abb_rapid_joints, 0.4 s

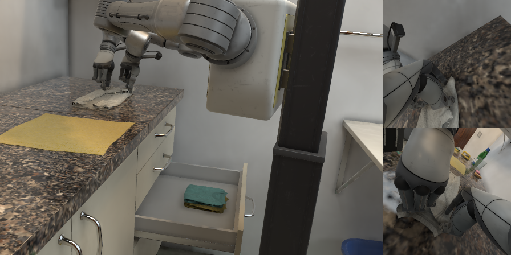R joints 59 52 -41 70 108 -92 -76, 683 -323 432, 0 1 -100, -21 98 1, 14, tips 15 29 134, 16 72 136, 7 47 80, -10 43 71. L joints 99 -7 -88 45 -101 47 -153, 591 -347 431, 11 9 -99, -63 78 0, 15, tips 15 -28 134, 16 -72 136, 7 -47 80, -11 -43 71. Torso joints 670. Base. Camera -152 1000 742, 31 -91 -28, -93 -35 8
T_ROB_R: MoveAbsJ [58.7,52.3,-41.0,69.7,107.9,-91.9,-76.1], vmax, fine, tool0;
T_ROB_R: g_MoveTo 14.1;
T_ROB_R: Set_thumb [15.0,29.0,134.3];
T_ROB_R: Set_index [16.2,71.7,136.0];
T_ROB_R: Set_middle [6.8,46.9,80.0];
T_ROB_R: Set_ring [-10.2,43.5,71.0];
T_ROB_L: MoveAbsJ [99.0,-6.7,-88.1,45.4,-100.6,46.6,-152.9], vmax, fine, tool0;
T_ROB_L: g_MoveTo 15.3;
T_ROB_L: Set_thumb [14.9,-28.0,134.1];
T_ROB_L: Set_index [16.3,-72.2,135.6];
T_ROB_L: Set_middle [6.7,-46.8,80.3];
T_ROB_L: Set_ring [-10.8,-43.2,71.2];
Set_torso [669.6];
Set_base [0.0,0.0,0.0];

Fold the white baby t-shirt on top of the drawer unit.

T_ROB_R: MoveAbsJ [58.6,52.0,-41.2,70.2,107.5,-91.5,-75.6], vmax, fine, tool0;
T_ROB_R: g_MoveTo 3.1;
T_ROB_R: Set_thumb [16.3,35.9,134.3];
T_ROB_R: Set_index [17.6,60.5,135.2];
T_ROB_R: Set_middle [6.4,47.0,80.8];
T_ROB_R: Set_ring [-10.2,43.5,71.1];
T_ROB_L: MoveAbsJ [98.8,-5.7,-88.8,47.1,-101.3,46.1,-151.7], vmax, fine, tool0;
T_ROB_L: g_MoveTo 6.3;
T_ROB_L: Set_thumb [16.3,-33.6,134.9];
T_ROB_L: Set_index [17.3,-63.6,135.8];
T_ROB_L: Set_middle [6.3,-47.0,80.5];
T_ROB_L: Set_ring [-10.7,-43.2,70.6];
Set_base [0.0,-0.1,0.0];
